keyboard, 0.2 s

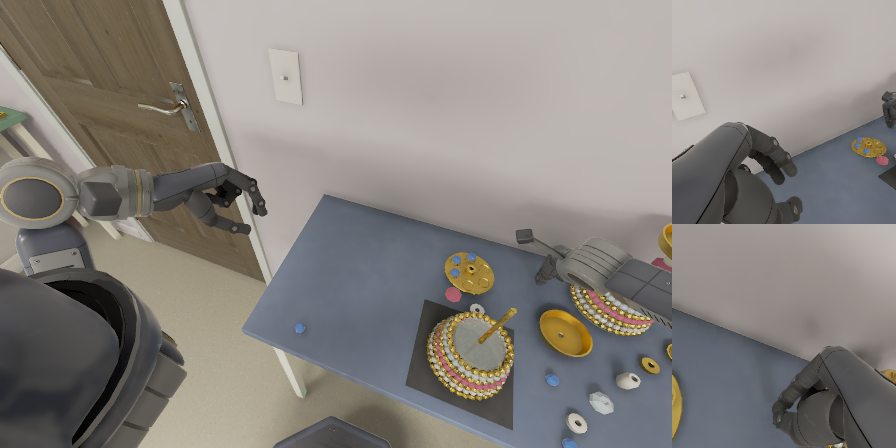R 465 599 343, 0 100 0, 66 0 75, 0, tips 12 43 124, 17 50 125, 6 44 72, -10 40 64, -21 39 58. L -133 345 305, 57 82 -4, -49 30 -82, 19, tips 15 -30 124, 24 -64 125, 6 -64 125, -10 -40 66, -21 -40 59. Base. Camera 627, 0 76 65, 100 0 0

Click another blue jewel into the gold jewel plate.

R> r1 s1 thumb 1 5 -4 index 1 -4 -4 middle 0 0 -3 ring 0 0 -3 little 0 0 -2
